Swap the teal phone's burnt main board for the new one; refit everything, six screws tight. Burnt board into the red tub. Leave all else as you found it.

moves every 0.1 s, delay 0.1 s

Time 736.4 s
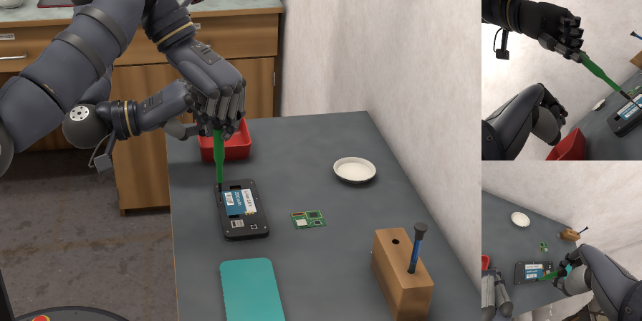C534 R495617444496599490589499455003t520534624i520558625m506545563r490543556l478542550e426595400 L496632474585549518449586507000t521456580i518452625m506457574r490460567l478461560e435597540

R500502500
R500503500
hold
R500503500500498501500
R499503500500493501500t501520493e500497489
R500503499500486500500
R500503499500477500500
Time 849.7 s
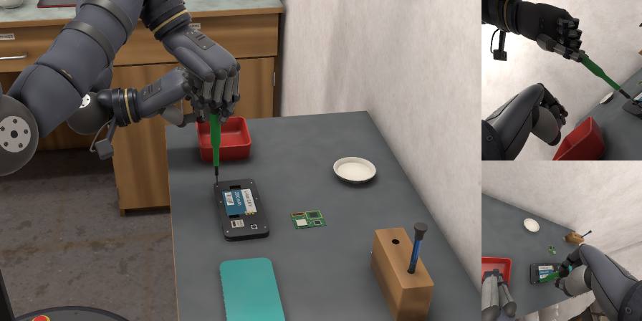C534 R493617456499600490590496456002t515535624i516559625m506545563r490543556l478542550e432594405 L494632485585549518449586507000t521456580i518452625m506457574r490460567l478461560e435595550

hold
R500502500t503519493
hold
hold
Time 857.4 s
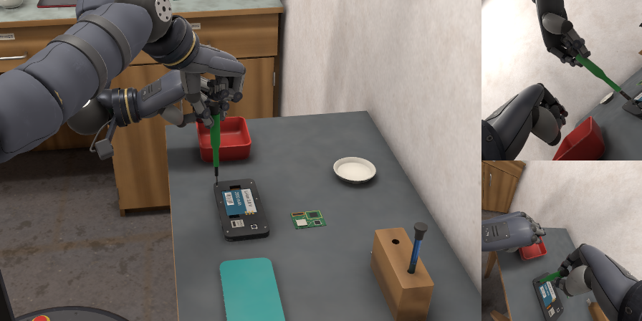C534 R493618456510599497570496571002t515535624i516559625m506545563r490543556l478542550e437574368 L494632485585549518449586507000t521456580i518452625m506457574r490460567l478461560e435595551

R500503499499493501500
R500503499499485501500
R500503499500476501500
R500503499500470501500
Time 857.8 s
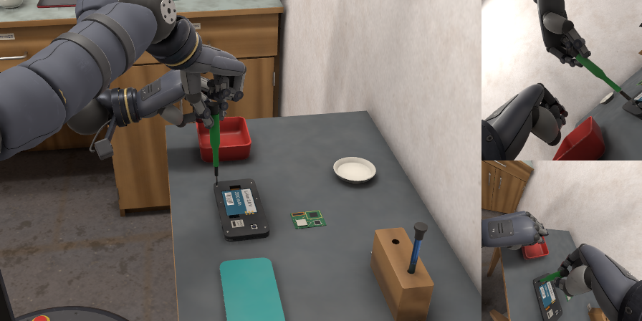C534 R493618456509600497562496578002t515535624i516559625m506545563r490543556l478542550e439572367 L494632485585549518449586507000t521456580i518452625m506457574r490460567l478461560e435595551

R501503498500467500500
R500503498500466500500
R500503499500466500500
R501503500500466501500
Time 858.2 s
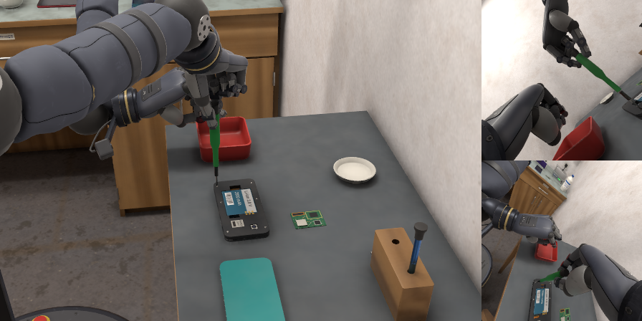C534 R493618456510599501521497598002t515535624i516559625m506545563r490543556l478542550e447562363 L494632485585549518449586507000t521456580i518452625m506457574r490460567l478461560e435595551

R501503499500466501500
R500503499500467501500
R499503499500472500500
R500503500500480500500
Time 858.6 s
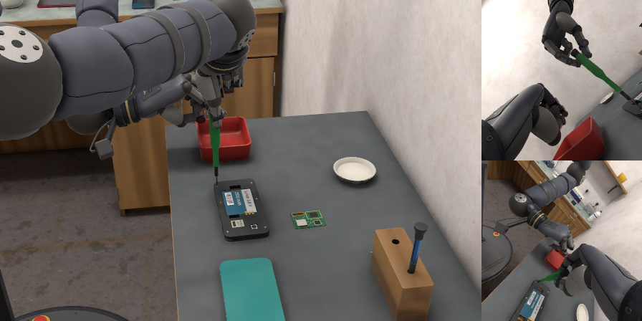C534 R493618456508600506467496594002t515535624i516559625m506545563r490543556l478542550e456558369 L494632485585549518449586507000t521456580i518452625m506457574r490460567l478461560e435595551

R500502500500489501500t504518493i503483494
hold
hold
R500503499499493500500
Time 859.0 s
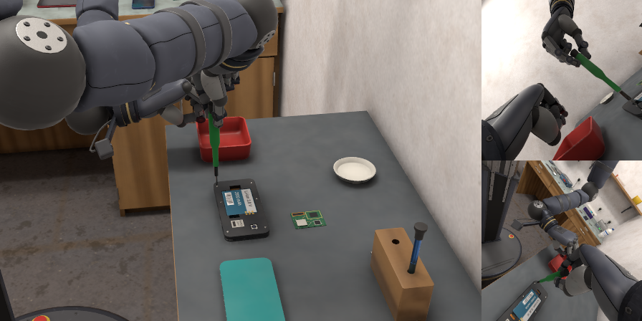C534 R493618457506600508455496589002t515535624i516560625m506545563r490543556l478542550e458558371 L494632485585549518449586507000t521456580i518452625m506457574r490460567l478461560e435595551

R500503499499485500500
R500503499500476500500e515496516
R501503500500470500500
R501503499499466500500
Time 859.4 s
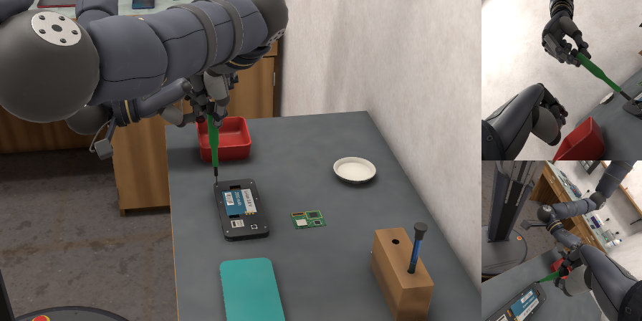C534 R493618456504599509433496575002t517536624i516560625m506545563r490543556l478542550e464557377 L494632485585549518449586507000t521456580i518452625m506457574r490460567l478461560e435595550

R500503500499466500500
R500503500499466500500
R500503499499466500500t501517494i503481493
R501503499500465500500
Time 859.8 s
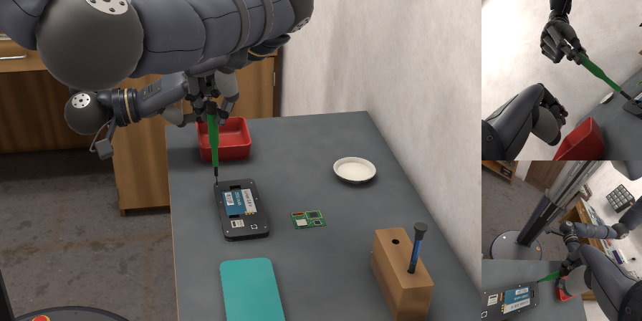C534 R493618457501600510408497540002t517536624i516560625m506545563r490543556l478542550e470556386 L494632485585549518449586507000t521456580i518452625m506457574r490460567l478461560e435595550

R501503499500466500500e515492527
R501503500499473500500
R501502500499481500500
R500502499499489500500
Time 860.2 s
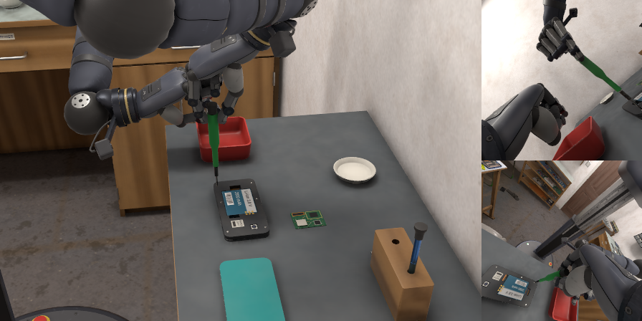C534 R493618457496600509400497495002t516535624i516560625m506545563r490543556l478542550e476553396 L494632485585549518449586507000t521456580i518452625m506457574r490460567l478461560e435595550

hold
R500503499
R500503500500500500500
hold
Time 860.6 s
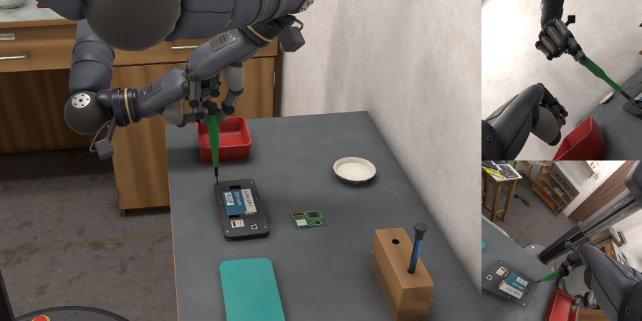C534 R493618456495600508401497485002t516535624i516560625m506545563r490543556l478542550e477553398 L494632485585549518449586507000t521456580i518452625m506457574r490460567l478461560e435595551

R501501500
R501500500
R500498499
R500496499500502500500
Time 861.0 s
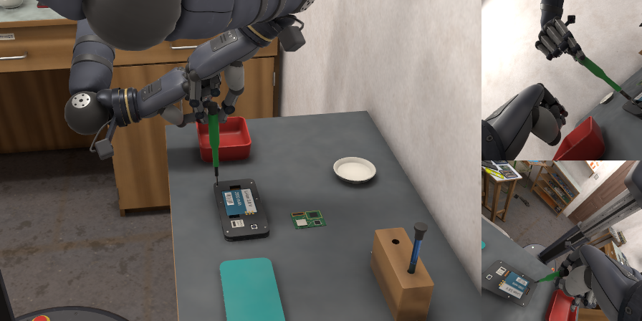C534 R493617457495600508401497485002t516535624i516560625m506545563r490543556l478542550e477553398 L494632485585549518449586507000t521456580i518452625m506457574r490460567l478461560e435595551

R500496500500511500500
R499498500500524499500
R498500499500539499500
R498500499500550500500e479507459
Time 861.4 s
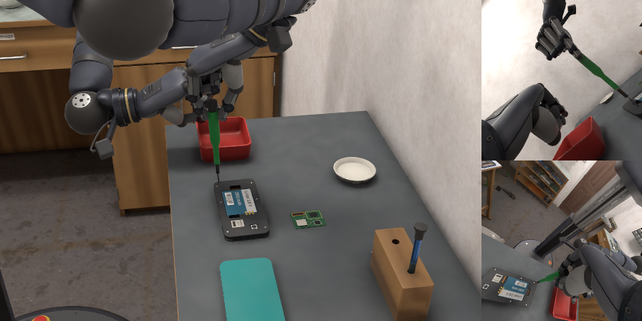C534 R493616457498600509401498510002t516535624i516560625m506545563r490543556l478542550e475553394 L494632485585549518449586507000t521456580i518452625m506457574r490460567l478461560e435595551

R499500499500555500500
R500500500500556500500
R500500501501556500500
R500500501501556500500
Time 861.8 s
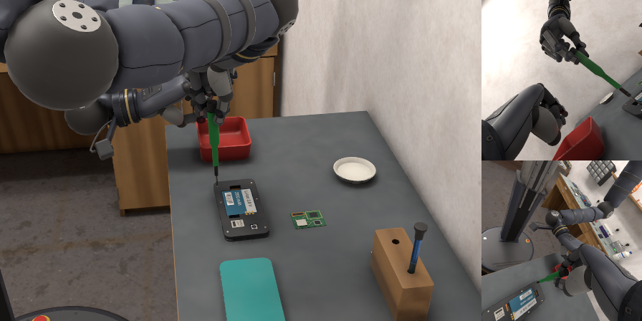C534 R493617456505600506438498579002t516535624i516560625m506545563r490543556l478542550e464557377 L494632484585549518449586507000t521456580i518452625m506457574r490460567l478461560e435595551

R499500501501554500500e466508471
R499499502501551499500e461523483
R499499502501549499500e454541498
R500500501500550499500e454546510
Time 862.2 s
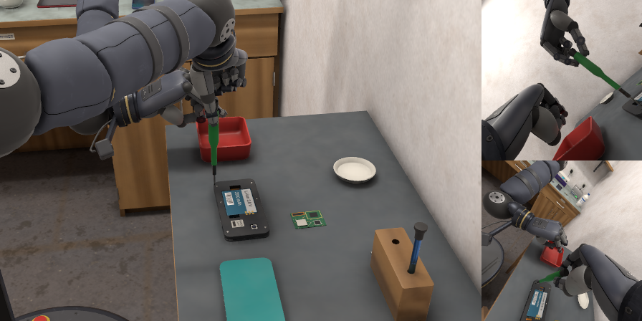C534 R493616457508600502511497599002t516535624i516560625m506545563r490543556l478542550e449562365 L494632485585549518449586507000t521456580i518452625m506457574r490460567l478461560e435595551

R500500500499553499500
R501500500499555499500
R502500501500556499500t500518494
R502500501499557499500
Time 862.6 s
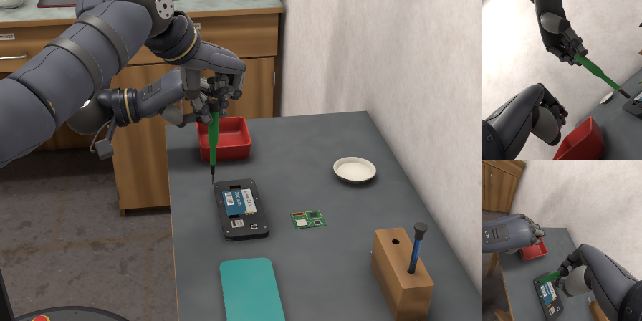C534 R493617456507600496578497563002t516535624i516560625m506545563r490543556l478542550e433580372 L494632485585549518449586507000t521456580i518452625m506457574r490460567l478461560e435595551

R501500500499558500500
R501499500499558500500
R500499501498551500500e499517559
R499499501498539500500
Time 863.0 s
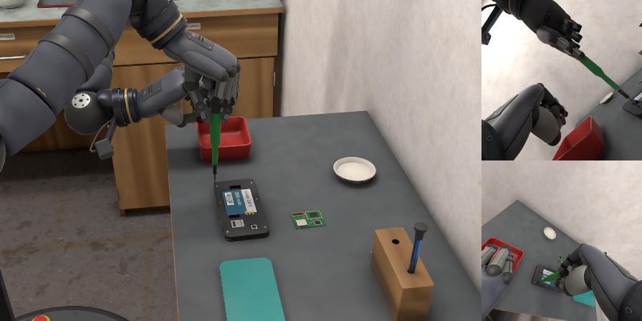C534 R493616456501600493599498485002t514535624i516559625m506545563r490543556l478542550e425594397 L494632485585549518449586507000t521456580i518452625m506457574r490460567l478461560e435595550

R500500500499525500500e505503527
R500501499499511500500
R500501499499503500500
Rt503518494
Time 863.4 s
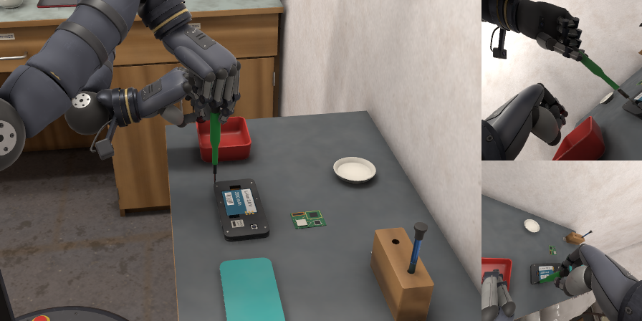C534 R493617456499600491590497456002t514535624i516559625m506545563r490543556l478542550e427596409 L494632485585549518449586507000t521456580i518452625m506457574r490460567l478461560e435595550

hold
hold
R500500501
hold
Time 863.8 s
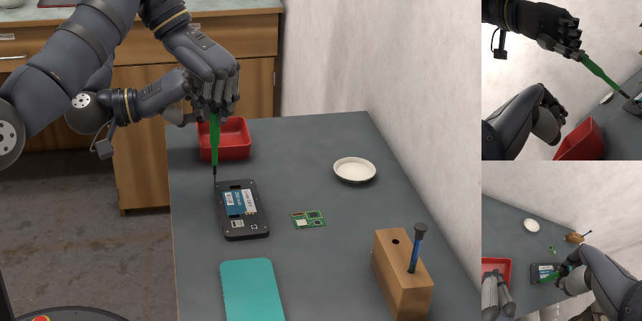C534 R493617456499600491589497455002t515535624i516559625m506545563r490543556l478542550e427596410 L494632485585549518449586507000t521456580i518452625m506457574r490460567l478461560e435595550

hold
hold
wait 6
R499500500499500498500
R499500500499500497500
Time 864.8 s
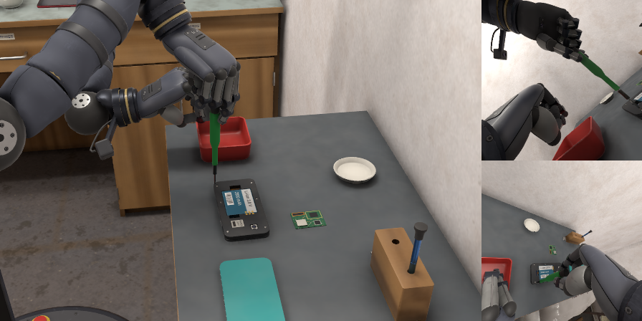C534 R493617456499600491589497455002t515535624i516559625m506545563r490543556l478542550e427596410 L494632485585549518449586507000t521456580i518452625m506457574r490460567l478461560e435595550

hold
R500500500500500499500
hold
hold
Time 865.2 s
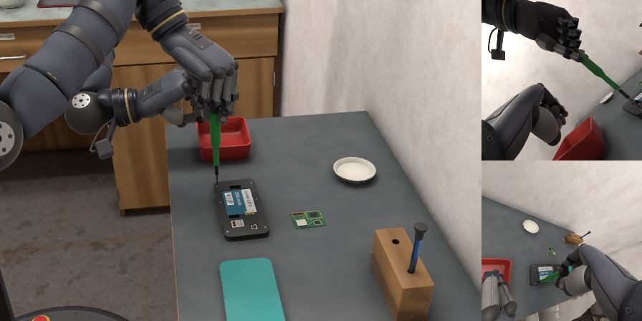C534 R493617456502599490589494456002t515535624i516559625m506545563r490543556l478542550e426597409 L494632485585549518449586507000t521456580i518452625m506457574r490460567l478461560e435595550

hold
R500501500
R500502500
R500502500
R500501500
R500501500
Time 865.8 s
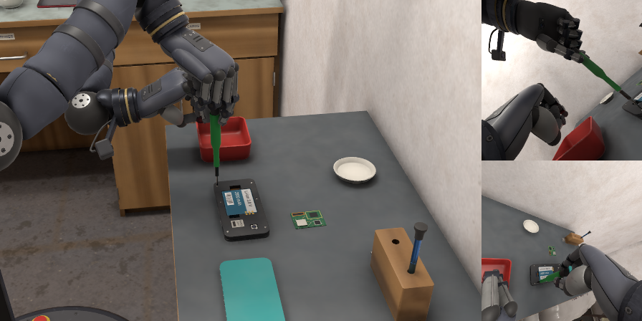C534 R493617456502600490589494456002t515535624i516559625m506545563r490543556l478542550e426597409 L494632485585549518449586507000t521456580i518452625m506457574r490460567l478461560e435595550

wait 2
R500499500
R500497500
R500498500
R500500500
R499502500t503518493
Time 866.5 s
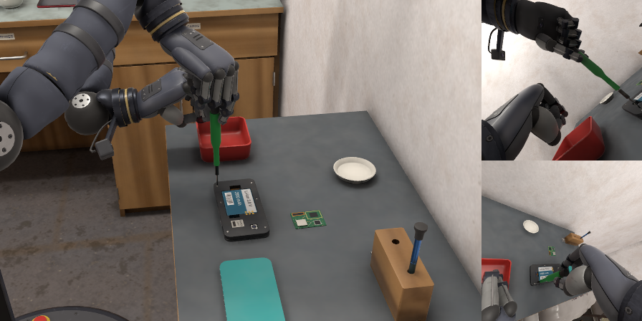C534 R493617456502600490589494456002t515535624i516559625m506545563r490543556l478542550e426597409 L494632485585549518449586507000t521456580i518452625m506457574r490460567l478461560e435595550

R499502500
R500502500
hold
hold
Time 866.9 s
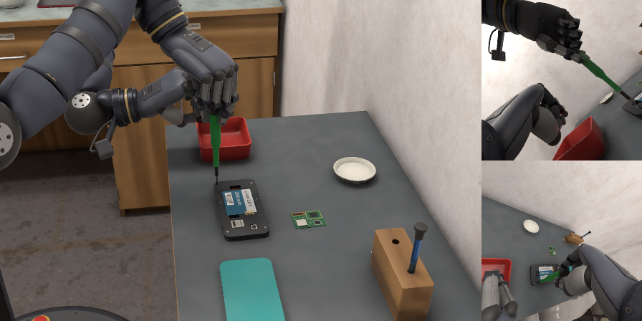C534 R493618456502599490589494456002t515535624i516560625m506545563r490543556l478542550e426597409 L494632485585549518449586507000t521456580i518452625m506457574r490460567l478461560e435595550

R500502500
hold
R500503500
R499503500500499500500
R499503500500493500500
R499503499500485501500
R499503499500476501500
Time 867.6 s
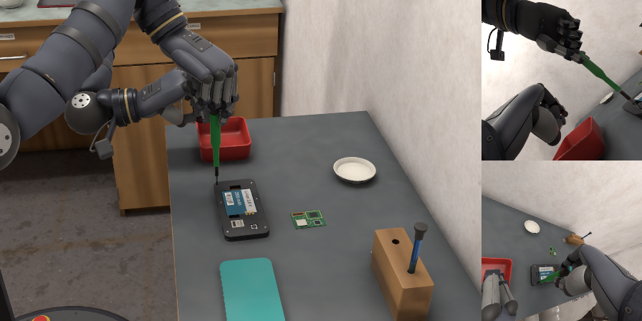C534 R493618456503600491592494462002t516535624i516560625m506545563r490543556l478542550e425596405 L494632485585549518449586507000t521456580i518452625m506457574r490460567l478461560e435595550

R499503499500470501500e501491461
R499503499500467500500
R500503499500466500500
R500503499500465501500
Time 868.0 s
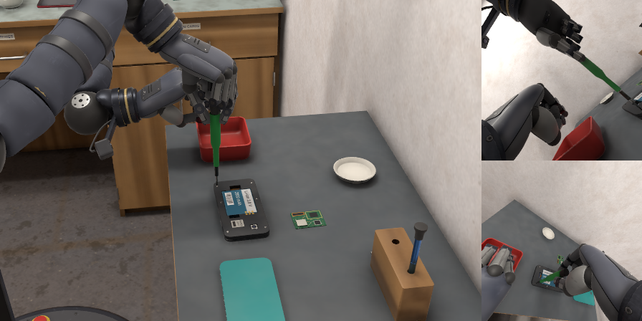C534 R493618456507599492600494504002t516535624i516560625m506545563r490543556l478542550e426591389 L494632485585549518449586507000t521456580i518452625m506457574r490460567l478461560e435595550

R499503499500465501500
R499503499500466500500e512474461
R500503499501467500500
R500503498501473501500
